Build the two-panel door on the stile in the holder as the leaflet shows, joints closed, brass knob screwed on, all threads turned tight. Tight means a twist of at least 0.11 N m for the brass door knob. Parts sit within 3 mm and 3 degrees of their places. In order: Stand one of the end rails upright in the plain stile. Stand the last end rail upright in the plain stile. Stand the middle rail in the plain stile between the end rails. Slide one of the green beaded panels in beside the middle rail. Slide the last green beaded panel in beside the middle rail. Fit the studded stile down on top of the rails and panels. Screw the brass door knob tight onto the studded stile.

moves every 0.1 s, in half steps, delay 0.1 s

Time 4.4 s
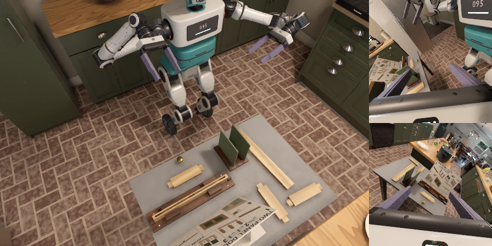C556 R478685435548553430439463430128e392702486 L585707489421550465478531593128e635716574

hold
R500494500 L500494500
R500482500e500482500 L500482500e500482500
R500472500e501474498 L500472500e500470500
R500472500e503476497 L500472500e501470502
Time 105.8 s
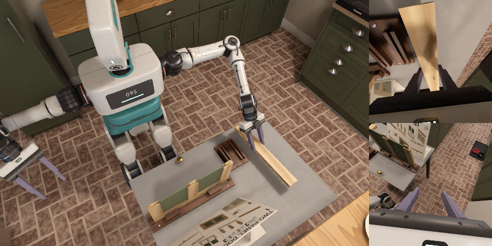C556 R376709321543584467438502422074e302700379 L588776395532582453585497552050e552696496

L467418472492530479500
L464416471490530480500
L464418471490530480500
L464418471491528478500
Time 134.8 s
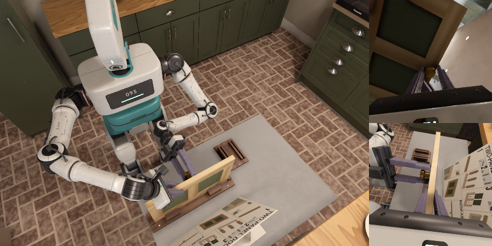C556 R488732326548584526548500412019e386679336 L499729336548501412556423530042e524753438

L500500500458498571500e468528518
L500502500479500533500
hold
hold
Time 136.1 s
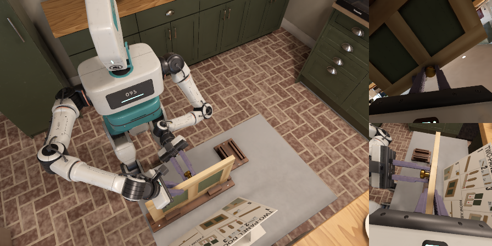C556 R488732326548584526548500412019e386679336 L499729336548500412575448541030e518758441

L500500500552500407500
L500500500552500407500
L500500500552500407500e536454473
L500500500552502407500
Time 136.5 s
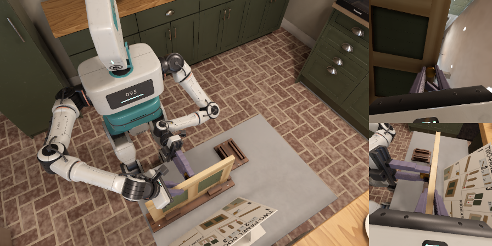C556 R488732326548584526548500413019e386679336 L499729336548500413520403511030e526750436

L499500498552502407500
L500500500552500407500e524454470
L500502500552500407500
L499502498552500407500
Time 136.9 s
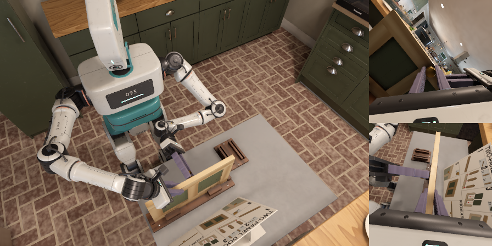C556 R488732326548584526548500412019e386679336 L499729336548500412453416474030e533740429

L500502500552500407500e518446470
L500502500554500407500
L500502500554500407500
L502502499552500407500
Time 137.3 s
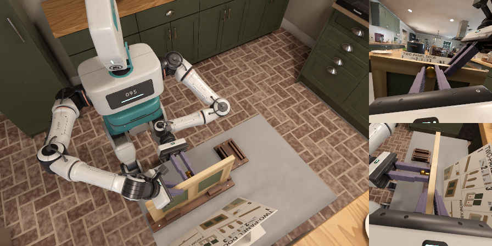C556 R488732326548584526548500412019e386679336 L499729336548500413414481452030e536728423

L502502499552500407500e506440471
L502502499552500409500
L502502499552500409500
L502502501554500407500
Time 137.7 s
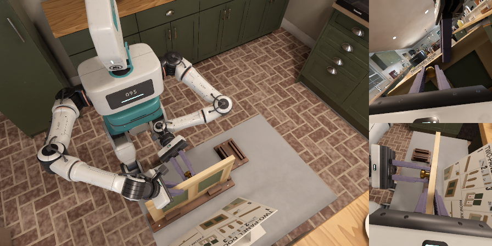C556 R488732326548584526548500412019e386679336 L499729336548500412428557460030e537716416

L502502501554500407500
L502502499552500407500
L500502500552500409500e478426469
L502502501542500429500
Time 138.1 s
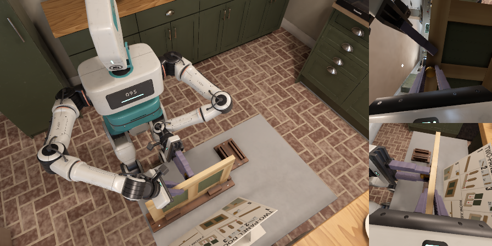C556 R488732326548584526548500412019e386679336 L499729336548500412486599492030e535702410

L502502501519500465500
hold
hold
L502500499501500502512
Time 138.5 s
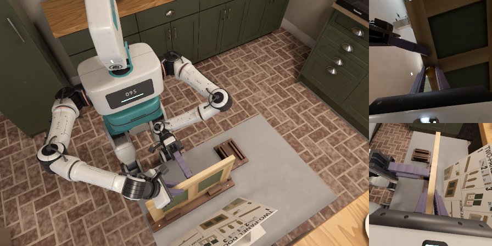C556 R489732326548584526548500412019e386678336 L499729336548500412511599506030e532694407

hold
hold
L498500501499500502500
L496500499496500507500
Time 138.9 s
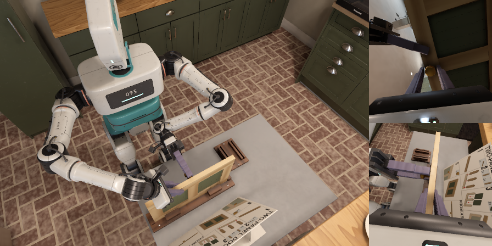C556 R488732326548584526548500412019e386678336 L500729336548500412511599506042e533694407

L498502499478500540500
L499502498458500575500
L500500500450500590500
L500498500448500593500
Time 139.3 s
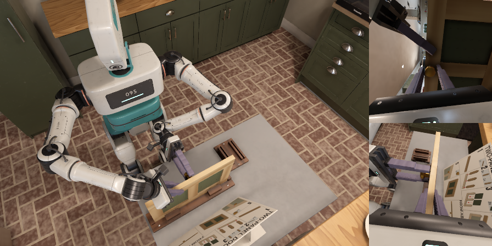C556 R488732326548584526548500412019e386678336 L499729336548501412473595486042e535700409

L500500500446500593500
L500502500446500591500
L499500498448500591500
L499500498448500593500
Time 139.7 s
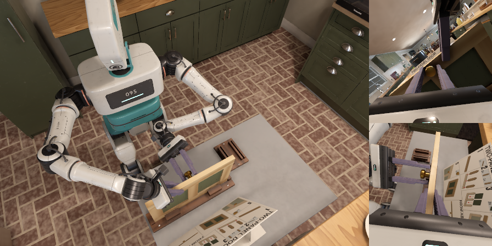C556 R488732326548584526548500412019e386678336 L499729336548500412421544457042e537715416

L500500500448500593500e496556528
L500500500448500591500
L500500500446500591500
L500500500446500593500e485550527
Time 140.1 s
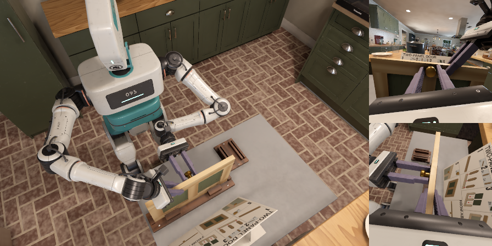C556 R488732326548584526548500412019e386679336 L499729336548501412418466455042e537728423

L500500500448500593500
L498500499448500591500
L500502500448500593500e477548528
L500500500448500593500
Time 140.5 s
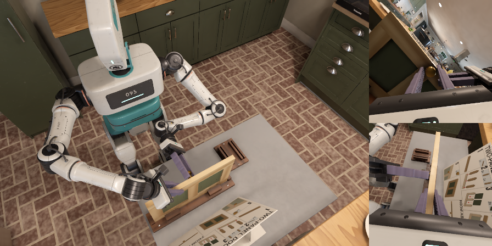C556 R488732326548584526548500412019e386679336 L499729336548500412464409480042e533740429

L500500500448500593500
L500502500448500593500e469542528
L500500500448500593500
L500500500448498593500e464540525
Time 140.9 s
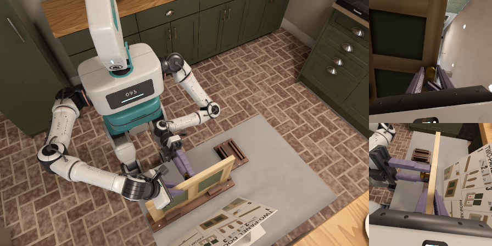C556 R488732326548584526548500412019e386679336 L499729336548501412533407518042e527749436

L500500500448498593500
L499500498450500586500
L500500500470500553500e477520515
L500500500489500518500
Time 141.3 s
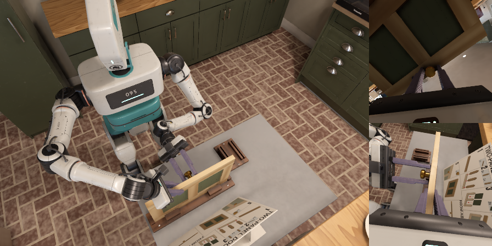C556 R488732326548584526548500412019e386679336 L499729336548501412579457543042e518758441

hold
L500502500500500500460
L500502500502500499460
L500502500502500499460
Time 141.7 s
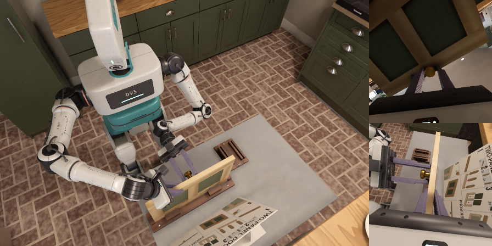C556 R488732326548584526548500412019e386679336 L499729336548500412581461544042e517759442

hold
hold
L500498500500500500490
L500498500502500493490
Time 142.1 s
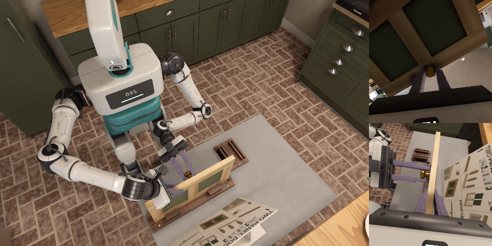C556 R488732326548584526548500412019e386679336 L499729336548501412581460544030e517759442

L500498500522500460490
L500498500540500425500e537468477
L500498500548500410500
L499500498552500407500
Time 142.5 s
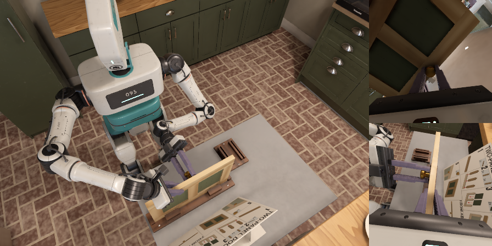C556 R488732326548584526548500412019e386679336 L499729336548500412559426532030e521755439

L499500498552502407500e538456472
L499500498552502407500
L500500500552500407500
L500500500552500407500e527452473
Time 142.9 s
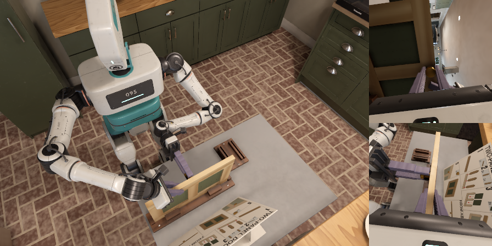C556 R488732326548584526548500412019e386679336 L499729336548500413495400496030e529746433

L499502498552502407500
L499502498552502407500
L500502500554500407500e521448471
L500502500554500407500
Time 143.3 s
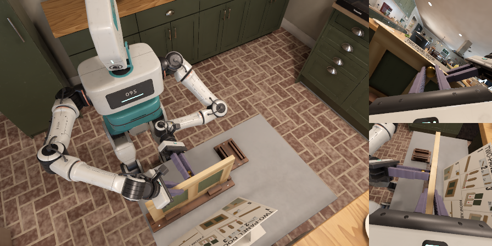C556 R488732326548584526548500412019e386679336 L499729336548500413433435463030e534736427

L499502498552502407500
L500502500552502407500e512442471
L500502500554500407500
L502502499554500407500
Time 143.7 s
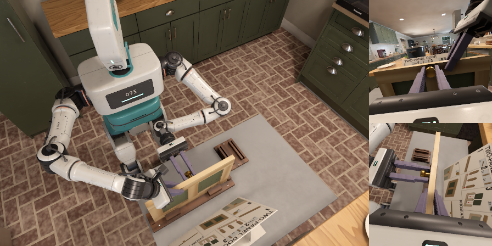C556 R488732326548584526548500412019e386679336 L499729336549500413413510452030e537724420

L502502499552502409500
L502502499552500409500
L502502499552500407500e491434469
L502502501554500407500
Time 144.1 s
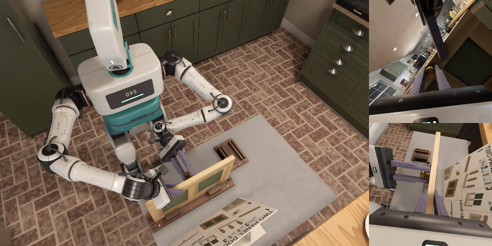C556 R488732326548584526548500412019e386679336 L499729336548500412446579470030e537712414

L502502501554500409500
L502502501550500414500
L502502501530500447500
L502502501511500482500
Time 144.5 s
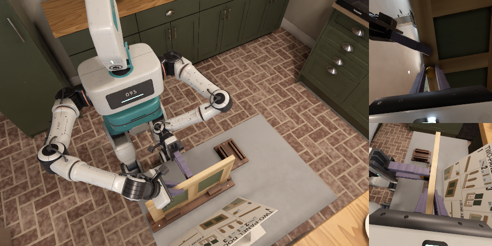C556 R488732326548584526548500412019e386679336 L499729336548500412507600504030e533697408

hold
hold
L502502499501498502512
hold
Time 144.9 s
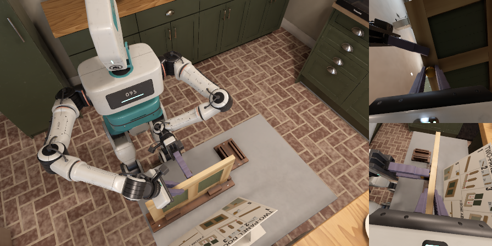C556 R489732326548584526548500412019e386679336 L499729336548500412511599506030e533695407

hold
L502500501499500502500
L496498499495502510500
L496500499478500540500
